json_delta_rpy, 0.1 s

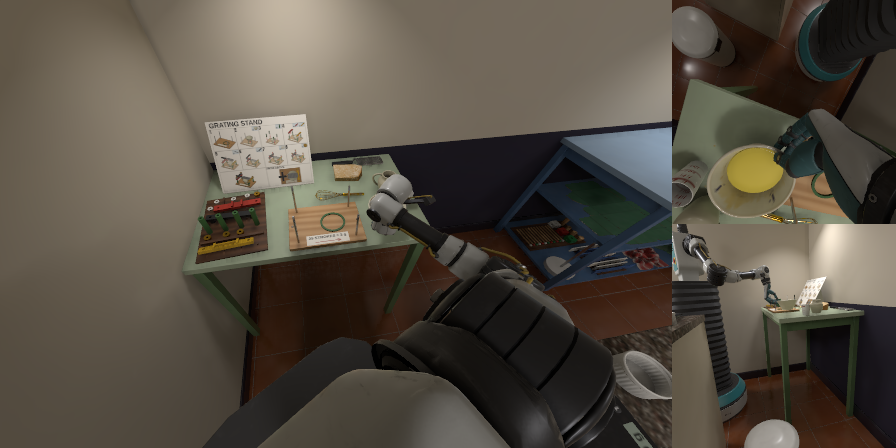R 386 -515 949, 57 -52 -64, -48 42 -77, 0, tips 16 38 124, 22 53 126, 3 51 123, -13 46 121, -28 49 110. Base. Head -36 49. Camera 54 -52 1548, 53 -38 -75, -59 -81 0

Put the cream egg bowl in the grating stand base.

{"arm": {"position": {"x": -0.3, "y": 2.6, "z": 9.1}, "rotation": {"roll": -0.2, "pitch": 0.3, "yaw": 0.5}}}
